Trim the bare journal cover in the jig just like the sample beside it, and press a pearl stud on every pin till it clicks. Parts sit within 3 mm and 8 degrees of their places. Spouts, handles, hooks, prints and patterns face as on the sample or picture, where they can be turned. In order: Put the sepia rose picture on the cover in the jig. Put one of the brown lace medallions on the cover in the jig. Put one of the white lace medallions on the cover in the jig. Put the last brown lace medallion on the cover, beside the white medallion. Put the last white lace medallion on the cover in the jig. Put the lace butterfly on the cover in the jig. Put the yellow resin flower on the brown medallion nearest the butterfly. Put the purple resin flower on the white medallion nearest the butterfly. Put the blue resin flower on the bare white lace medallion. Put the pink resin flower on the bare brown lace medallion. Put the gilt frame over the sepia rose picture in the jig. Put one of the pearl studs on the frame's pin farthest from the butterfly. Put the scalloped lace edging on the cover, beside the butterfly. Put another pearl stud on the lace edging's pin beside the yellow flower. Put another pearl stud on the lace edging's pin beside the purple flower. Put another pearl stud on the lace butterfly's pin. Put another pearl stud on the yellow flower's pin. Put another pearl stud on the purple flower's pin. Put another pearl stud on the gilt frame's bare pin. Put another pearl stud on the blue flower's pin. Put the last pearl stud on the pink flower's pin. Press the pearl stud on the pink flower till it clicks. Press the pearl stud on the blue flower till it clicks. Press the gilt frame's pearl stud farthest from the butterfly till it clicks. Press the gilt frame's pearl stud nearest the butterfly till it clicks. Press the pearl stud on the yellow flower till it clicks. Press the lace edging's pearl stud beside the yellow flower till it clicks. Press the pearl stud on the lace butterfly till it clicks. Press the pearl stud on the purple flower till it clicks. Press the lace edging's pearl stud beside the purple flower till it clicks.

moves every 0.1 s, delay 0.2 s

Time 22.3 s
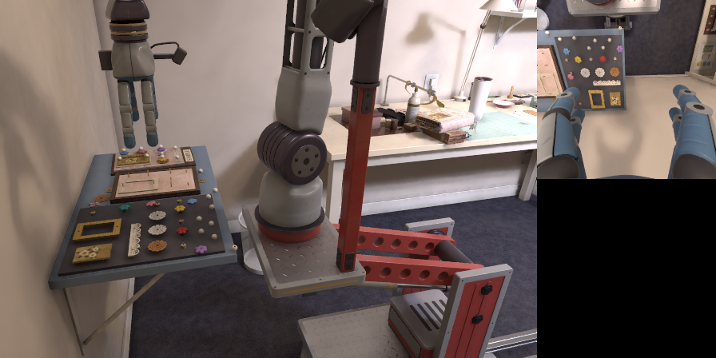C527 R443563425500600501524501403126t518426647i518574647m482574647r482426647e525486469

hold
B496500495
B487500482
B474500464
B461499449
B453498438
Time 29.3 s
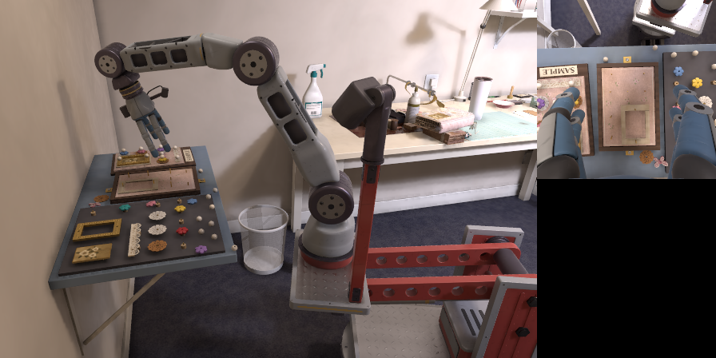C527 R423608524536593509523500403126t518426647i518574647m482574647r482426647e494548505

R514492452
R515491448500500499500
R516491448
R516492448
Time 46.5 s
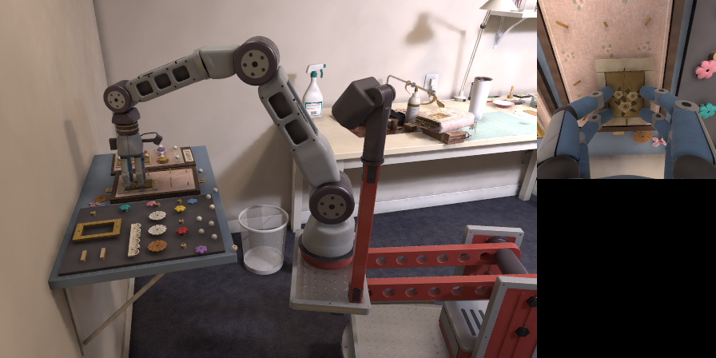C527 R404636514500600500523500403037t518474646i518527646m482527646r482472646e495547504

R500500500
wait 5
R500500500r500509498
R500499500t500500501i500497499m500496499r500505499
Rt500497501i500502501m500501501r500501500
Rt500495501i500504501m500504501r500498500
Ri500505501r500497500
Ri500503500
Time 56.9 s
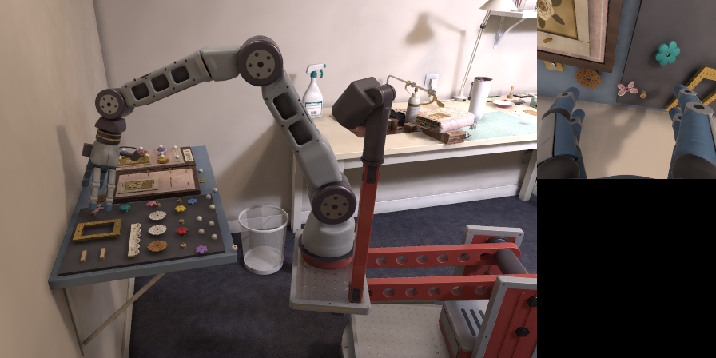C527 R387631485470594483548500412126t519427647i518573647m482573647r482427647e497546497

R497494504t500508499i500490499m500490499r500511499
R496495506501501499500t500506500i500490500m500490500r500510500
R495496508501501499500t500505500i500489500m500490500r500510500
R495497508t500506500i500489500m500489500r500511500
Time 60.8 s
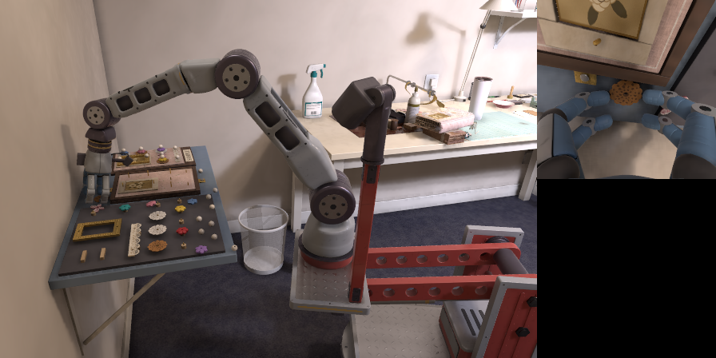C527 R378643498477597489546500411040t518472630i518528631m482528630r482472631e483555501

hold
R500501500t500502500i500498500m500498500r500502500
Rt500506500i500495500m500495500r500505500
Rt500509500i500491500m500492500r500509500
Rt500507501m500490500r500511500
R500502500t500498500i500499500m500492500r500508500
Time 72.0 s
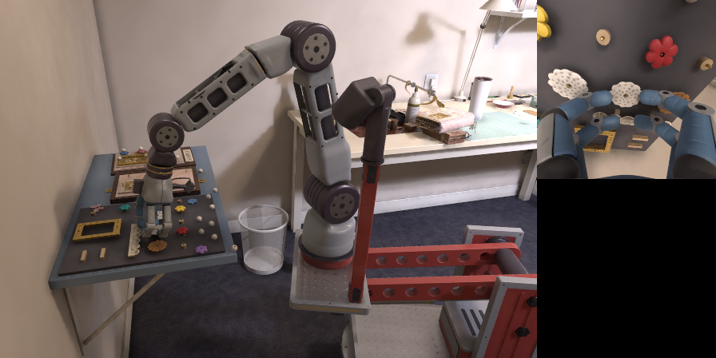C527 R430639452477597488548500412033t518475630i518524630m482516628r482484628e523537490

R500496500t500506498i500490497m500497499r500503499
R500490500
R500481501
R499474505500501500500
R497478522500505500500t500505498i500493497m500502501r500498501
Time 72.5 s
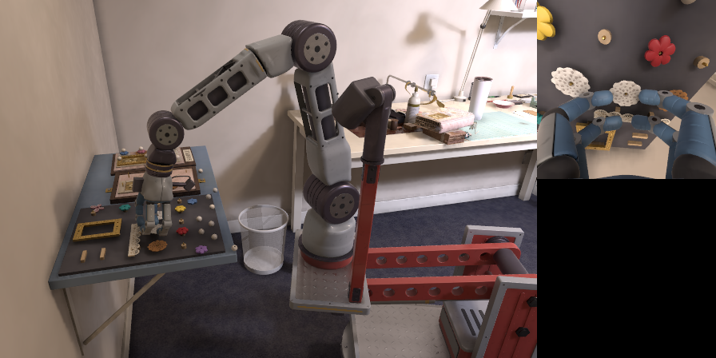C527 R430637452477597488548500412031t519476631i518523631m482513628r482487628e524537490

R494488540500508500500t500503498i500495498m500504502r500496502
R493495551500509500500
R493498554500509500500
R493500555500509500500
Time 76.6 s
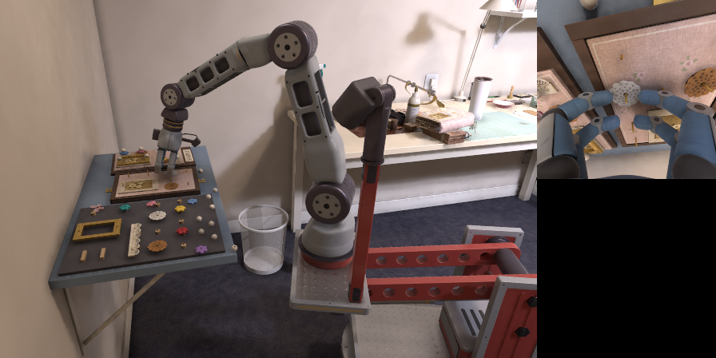C527 R420639536475597497510500401031t519476631i518523631m482517629r482483629e517539509

hold
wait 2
R500500500t500502499i500497499
R500499500t500500499i500499500
Rt500499500i500501500m500501500r500499500
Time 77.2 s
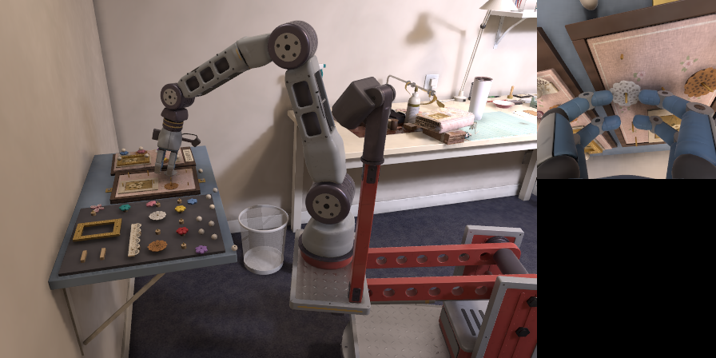C527 R420639536475597497510500401031t519476631i518523631m482516629r482484629e517539509

hold
Rt500498500i500502500m500503500r500497500
Rt500497500i500505500m500508501r500492501
Rt500498500i500503500m500508502r500492502
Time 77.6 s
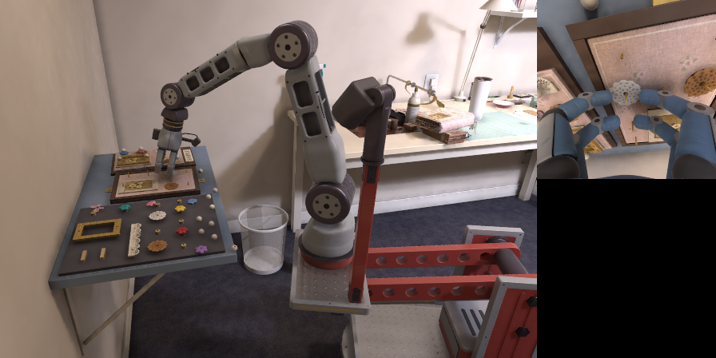C527 R420639536474597497510500401033t519475631i518524631m482517629r482483629e517539509

Rt500500499i500501500m500507502r500493502
R500499500t500501500
R500497500
R500492500
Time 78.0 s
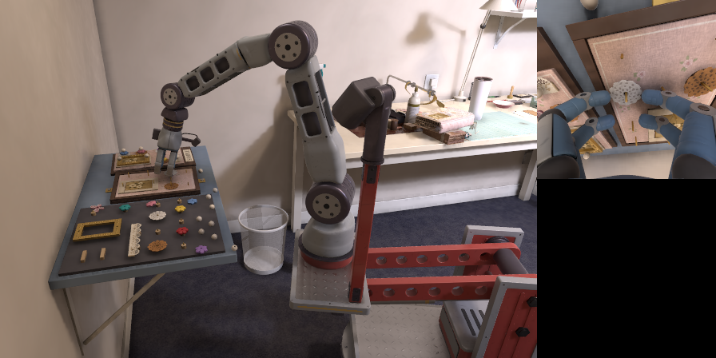C527 R420639536474597498510500401038t519473630i518527631m482525630r482475630e517539509

R500486499
R501480493
R502478484
R505485468500501500500
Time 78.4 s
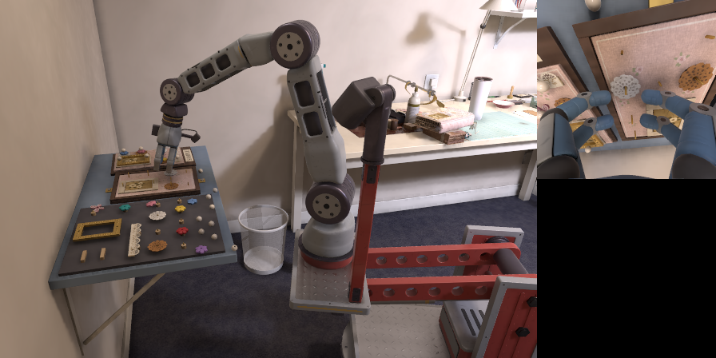C527 R420634535474597498510500401037t519474631i518526631m482526631r482474631e518538508

R507494455500502500500
R508498447500502500500
R508500446499502499500
R508500446499502499500
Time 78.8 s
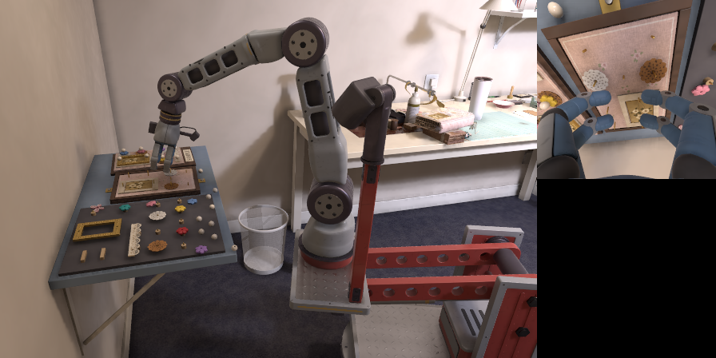C527 R422629520474597498508501400037t519474631i518526631m482526631r482474631e524536504

R508500446500502500500
R509500446500502500500
R509500446499502500500
R508500447
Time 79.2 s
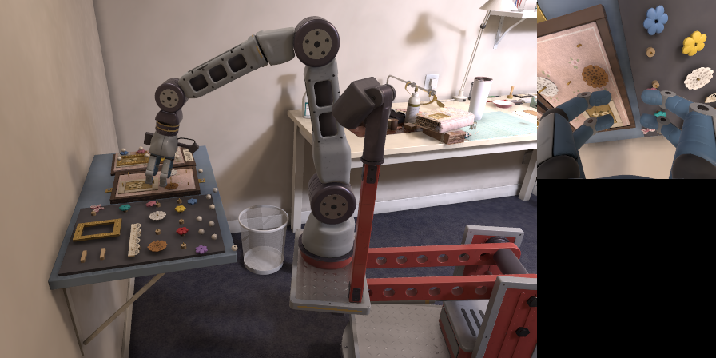C527 R425629497474597500505501400037t519474631i518526631m482526631r482474631e529535499

R508501447499501500500
R508501446499502499500
R508500446
R508500447500502500500
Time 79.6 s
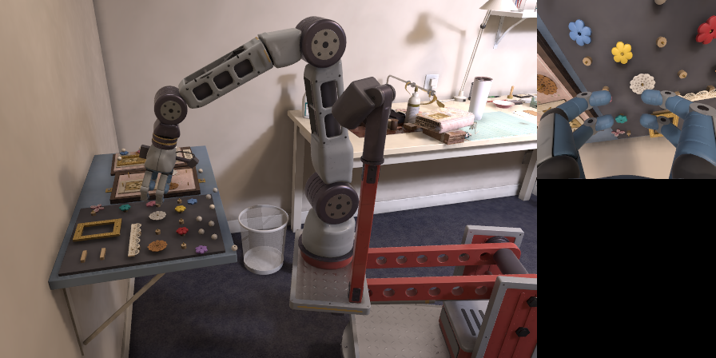C527 R428629475474597500502501400037t519474631i518526631m482526631r482474631e531535495

R508500447
R508501449499502500500
R507501453
R506505463499501499500
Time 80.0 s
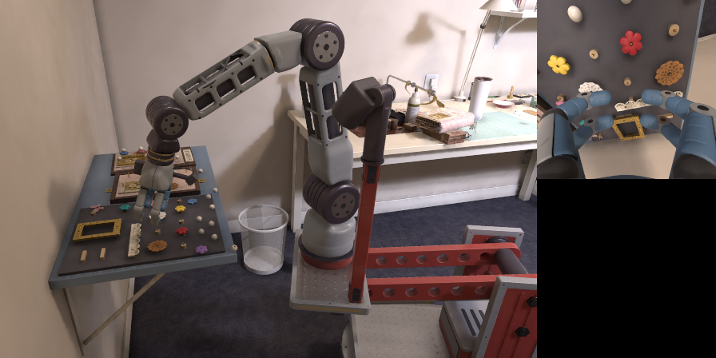C527 R431629452474597501500501400037t519474631i518526631m482526631r482474631e528536490

R504510474
R502510487500501500500
R500507496
R500503500
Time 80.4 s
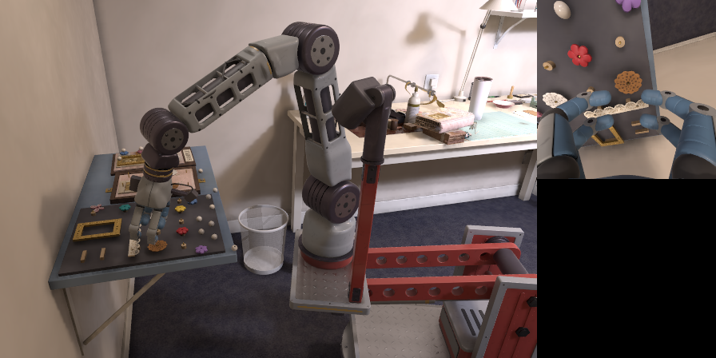C527 R433632438475597501498500400037t519474631i518526631m482526631r482474631e524537485

hold
hold
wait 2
R499506501500499500500t500498500i500502500m500502500r500498500
R498511501
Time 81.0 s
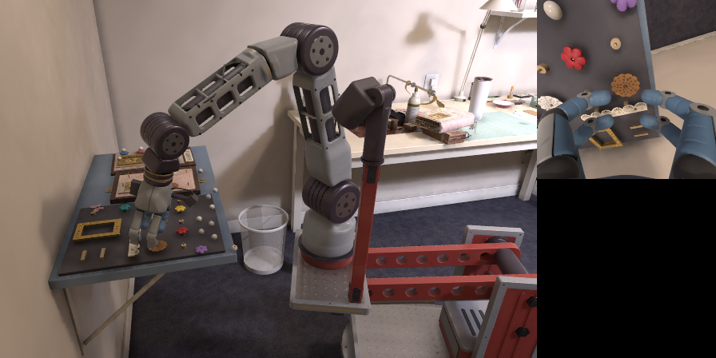C527 R433633437474597501497500400037t519474631i518526631m482526631r482474631e524537484

R498511500
R499508500
R500507500
R500506500
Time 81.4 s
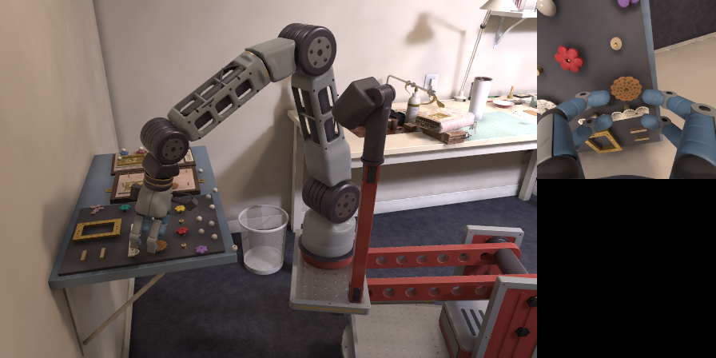C527 R433636438474597501498500400040t519472631i518528631m482527631r482473631e522538483

R500504500
R500502500
hold
hold
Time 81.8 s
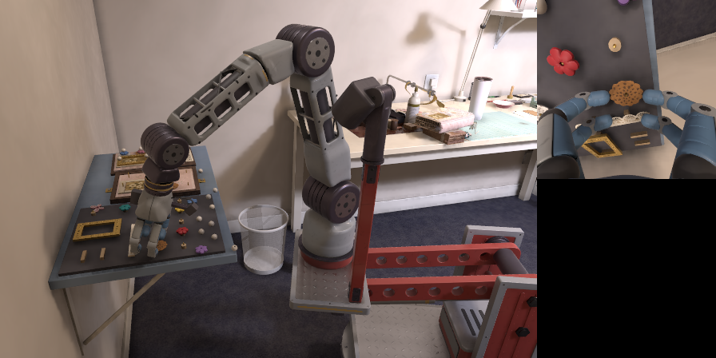C527 R433639438474597501498500400040t519472631i518528631m482528631r482472631e521538483

hold
R500501500t500505500i500496500m500496500r500504500
Rt500509500i500493500m500493500r500507500
R500501500t500511500i500490500m500490500r500510500
Rt500498500i500500499m500489500r500511500
Rt500499498i500496498m500499499r500501499
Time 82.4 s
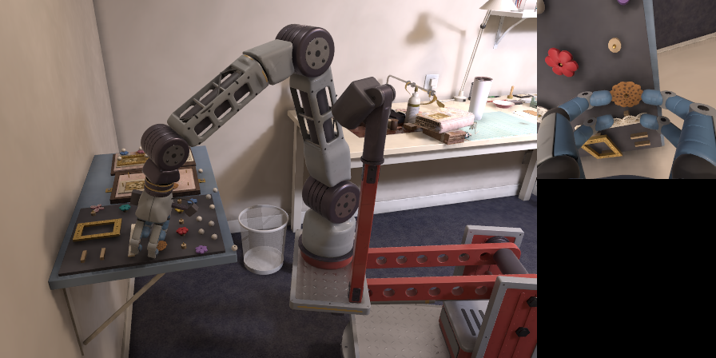C527 R433639438474597501498500400034t519476631i518526631m482525631r482475631e521538483

Rt500501497i500493496m500499498r500501498
Rm500501498r500499498
Rt500505499i500493499m500498499r500502499
Ri500495500m500499500r500501500
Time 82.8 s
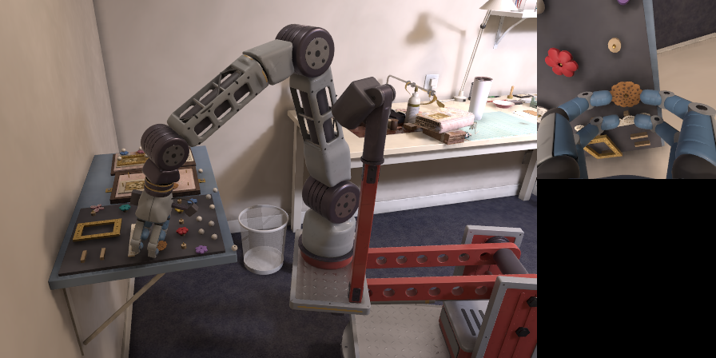C527 R433639438474597501498500400033t519475630i518524630m482518630r482482630e521538483

hold
Ri500494499m500499500r500501500
R500500500t500505498i500493498
R500496500
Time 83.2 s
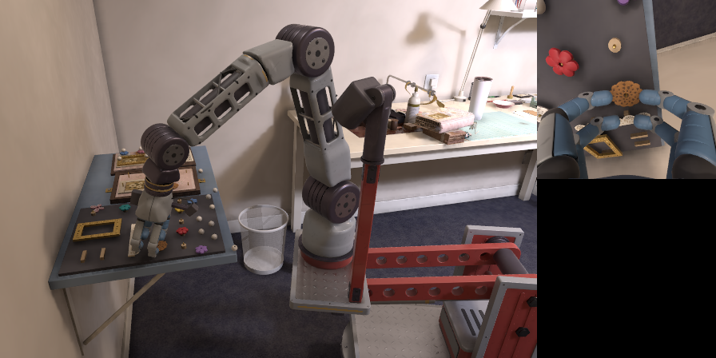C527 R433639438474597501498500400032t519476631i518524631m482517629r482483629e521538483

R500490501
R499482503i500492497m500498499r500502499
R497477509500502500500t500505498i500491497
R491482525500505500500t500508497i500489496m500495498r500505498
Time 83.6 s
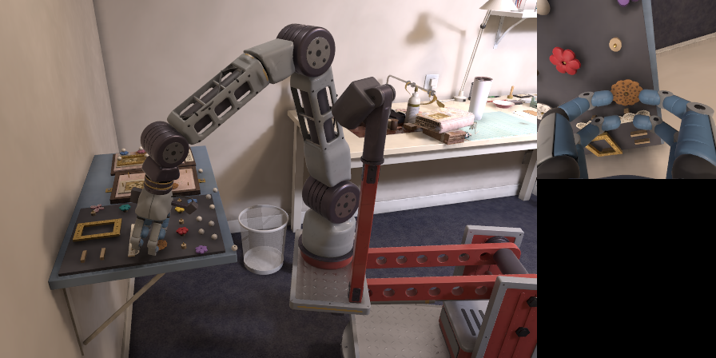C527 R433637438474597501498500400031t519476631i518524631m482516629r482484629e522538483

R487491541500507500500i500488496
R484497550500508500500
R483499553500508500500i500487495
R483500554500508500500
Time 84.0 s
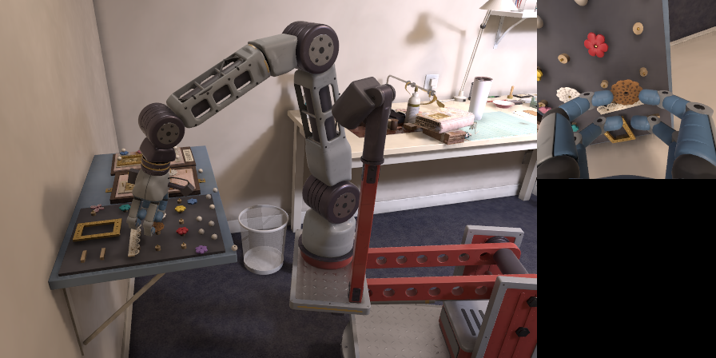C527 R430630448475597502492500400031t519477631i518524632m482512627r482488627e525537487

R483500554500508500500
R483500554501508501500
R482500553501509501500
R483500553501509500500
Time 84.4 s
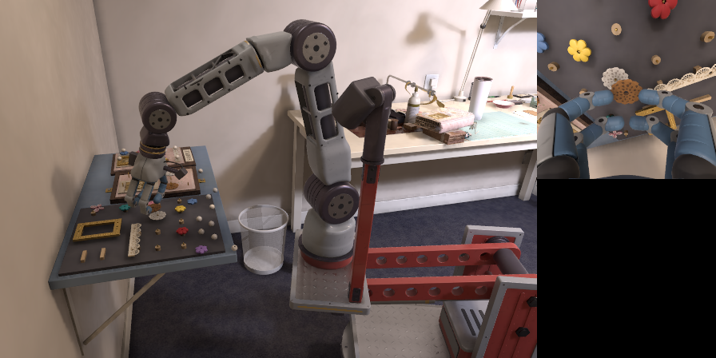C527 R423630471475597504481499402031t519477631i518523632m482511627r482489627e524537492

R483501554500508500500
R483500554500508500500
R483500554501509500500
R483500553501509500500
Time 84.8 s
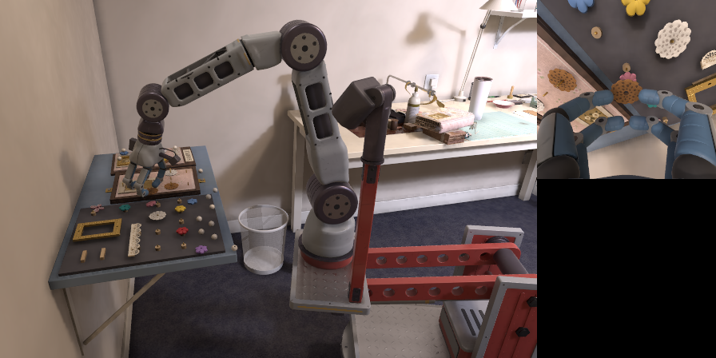C527 R416630493476597507469499405031t519477632i518523632m482511627r482489627e520537496

R483500553501508500500
R483500551501508500500
R485502547501507501500
R488505538501506501500
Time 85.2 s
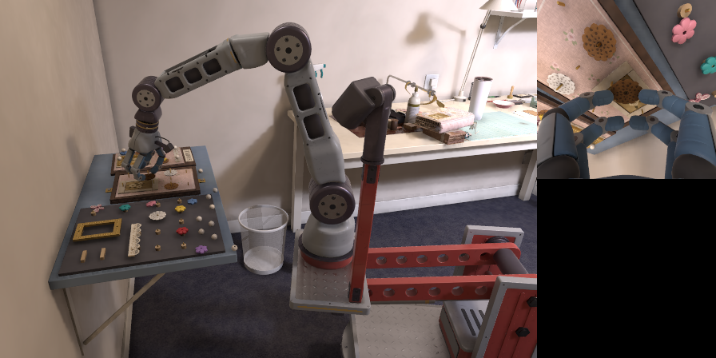C527 R409630517477597510457500410031t519477632i518523632m482511627r482489627e513539502

R491507528500505500500
R495508515500503500500
R498507506
hold
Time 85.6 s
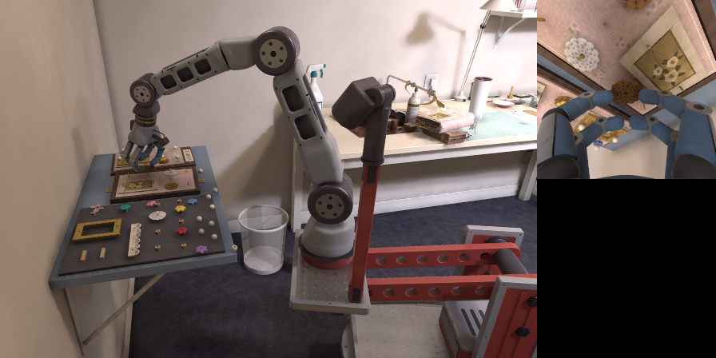C527 R404632533478597512449500414031t519477632i518523632m482511627r482489627e506542507

hold
hold
hold
hold
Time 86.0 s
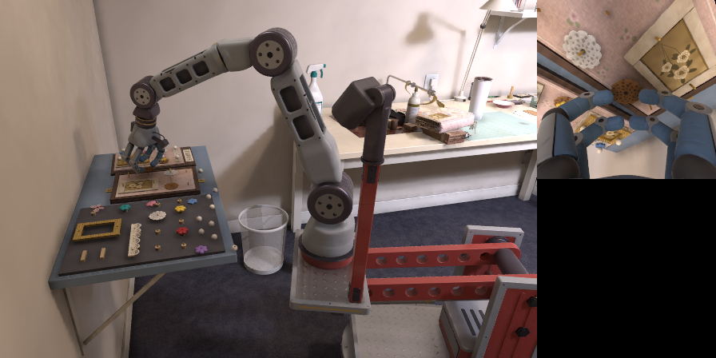C527 R404633535478597513448500414031t519477632i518523632m482511627r482489627e505543507

R500500500500504500500
R501499501500510500500
R501499502500511500500
R501500502
R500503500500502500500
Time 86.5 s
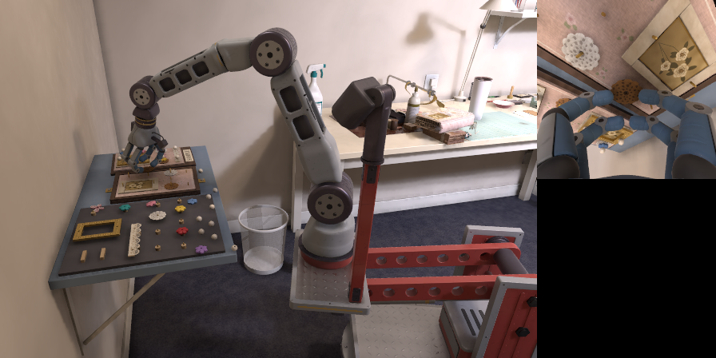C527 R404633535479597514443500418031t519477632i518523632m482511627r482489627e505543507

R500505500
R500505500
R500505500
R500505500
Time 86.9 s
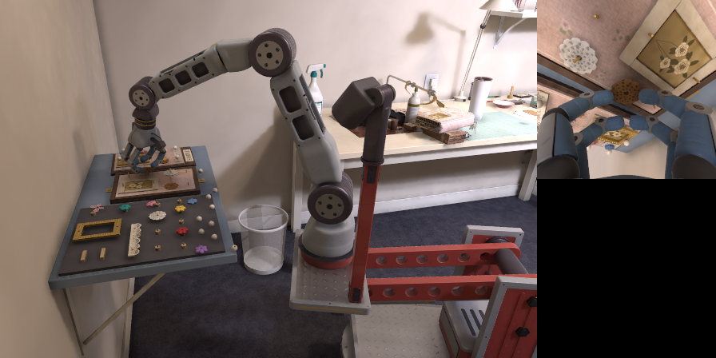C527 R404634535480597516438500421031t519477632i518523632m482511627r482489627e504543507

R500506500
R500506500
R500506500
R500505500
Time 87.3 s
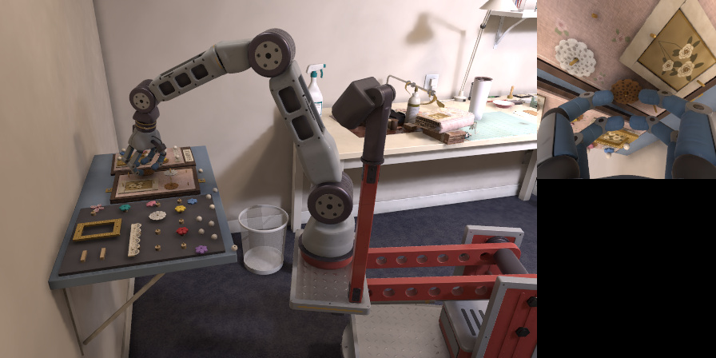C527 R404636535479597516438500421031t519477632i518523632m482511627r482489627e504543507

R500505500
R500504500
hold
R500500500
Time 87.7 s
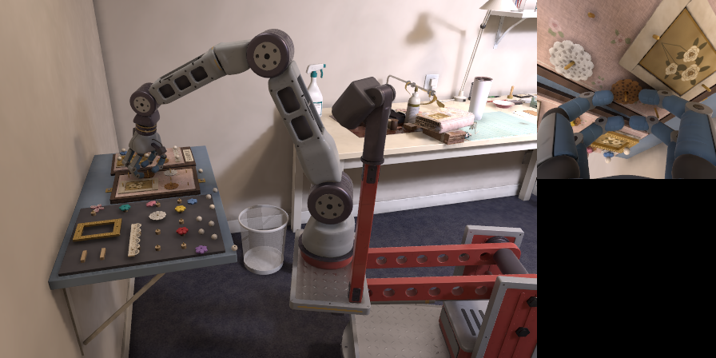C527 R404638535480597516438500421031t519477631i518523632m482511627r482489627e503544507

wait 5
Rt500505498i500492497
R500499500t500501500i500499500
Rt500499500i500501500m500501500r500499500
hold
Rt500498500i500502500m500502500r500498500
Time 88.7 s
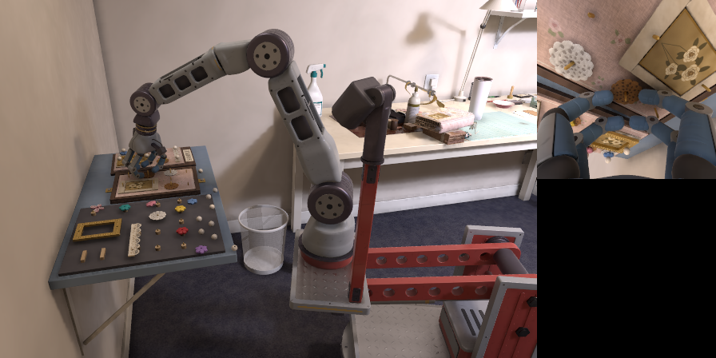C527 R404638535480597516438500421031t519476632i518523632m482511627r482489627e503543507

Rt500498500i500504500m500509502r500491502
Rt500496499i500505499m500513503r500487503
Rt500499499i500503499
R500499500i500501499m500507502r500493502
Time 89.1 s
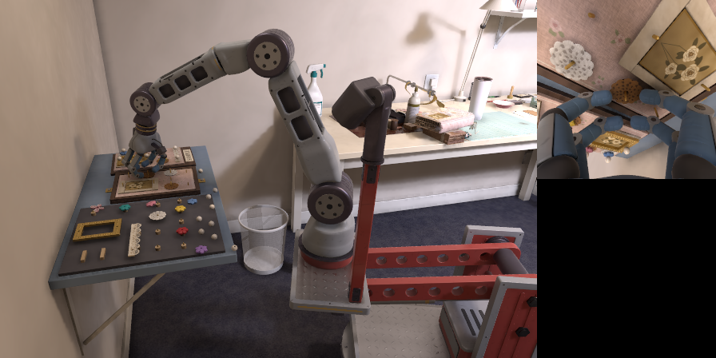C527 R404638535480597516438500421035t519475632i518525632m482514627r482486627e503543507

R500497500i500498499
R500492500
R501486499m500501500r500499500
R503481493
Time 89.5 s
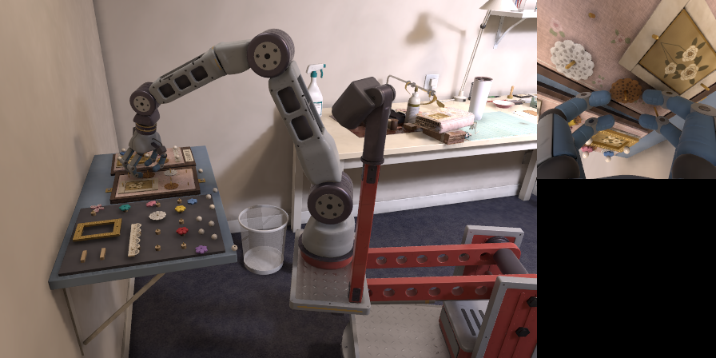C527 R404638535480597516438500421038t519473631i518528631m482525630r482475630e503543507

R506479484500499500500
R511485469500498500500
R516494455500497499500
R519499448500497499500
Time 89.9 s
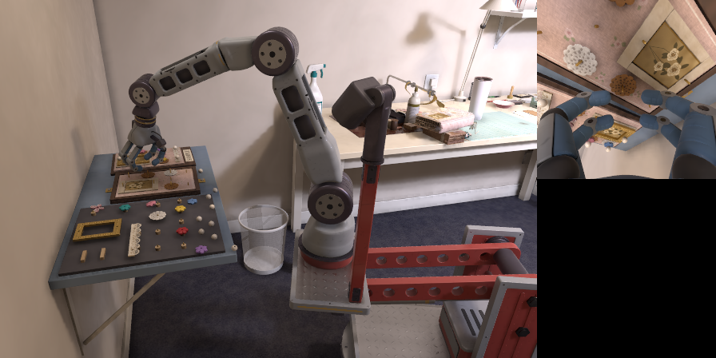C527 R405630532479597516439500421037t519474630i518526630m482526630r482474630e507542506

R519500448500497500500
R519500448500497500500
R519500448500497500500
R519500448499497500500
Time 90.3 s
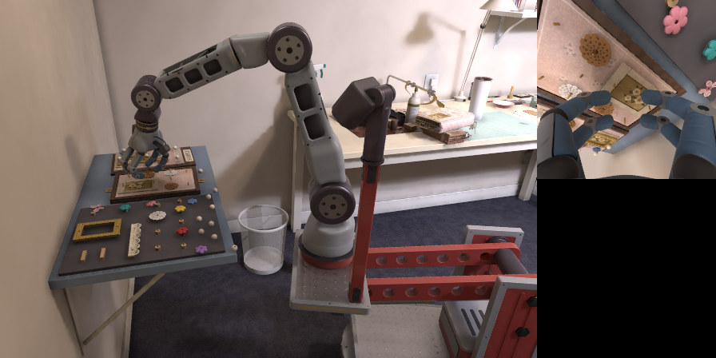C527 R412629512479597515442500419037t519474630i518526630m482526630r482474630e515539499

R518500449499497499500
R518500451
R516502455500498500500
R513506464499498500500
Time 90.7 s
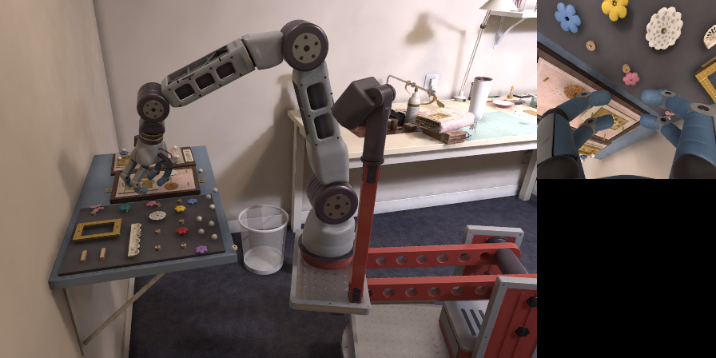C527 R420629490478597514446500416037t519474630i518526630m482526630r482474630e522537495

R509509475499498500500
R505509488
R501507496
R500505500
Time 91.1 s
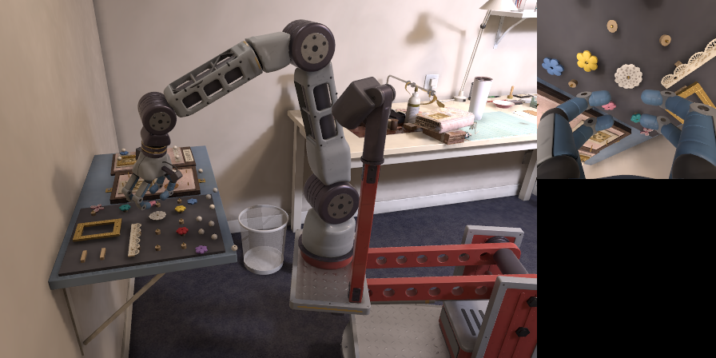C527 R425631474478597514448500415037t519474630i518526630m482526630r482474630e524537491

hold
hold
hold
hold
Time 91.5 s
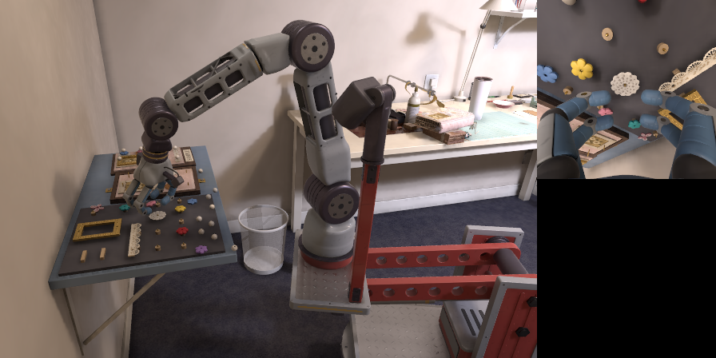C527 R426633473478597513448500415037t519474630i518526630m482526630r482474630e523537491

R500505501t500498500i500502500m500502500r500498500
R500510501500499500500
R500511501m500502500
R500508500r500499500
R500507500
